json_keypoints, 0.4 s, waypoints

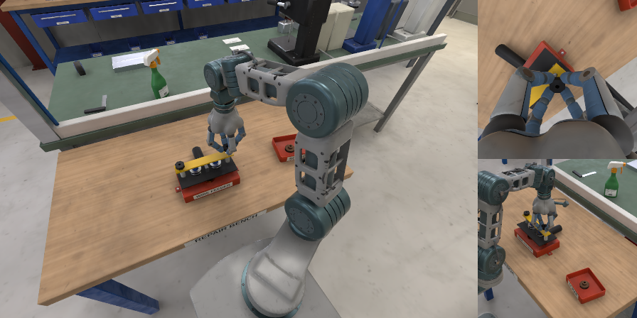R 469 -83 157, -1 0 -100, -99 13 1, 23, tips 0 -21 156, 21 0 157, 0 21 157, -21 0 157. Base. Camera 8 126 688, 56 -31 -76, -48 -88 0
{"arm": {"points": [470.9, -83.4, 277.4, 490.6, -86.1, 157.1, 448.3, -80.6, 157.6], "thumb": [0.0, -21.0, 156.3], "index": [20.9, 0.0, 157.1], "middle": [0.0, 20.6, 156.9], "ring": [-20.7, 0.0, 157.4]}, "base": [0.0, 0.0, 0.000]}

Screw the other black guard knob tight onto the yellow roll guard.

{"arm": {"points": [476.0, -84.2, 271.3, 489.7, -86.2, 151.3, 461.9, -82.8, 151.3], "thumb": [0.0, 1.2, 143.7], "index": [-14.5, 0.0, 133.8], "middle": [0.0, -12.1, 134.8], "ring": [14.7, 0.0, 133.9]}, "base": [0.1, 0.0, 0.000]}
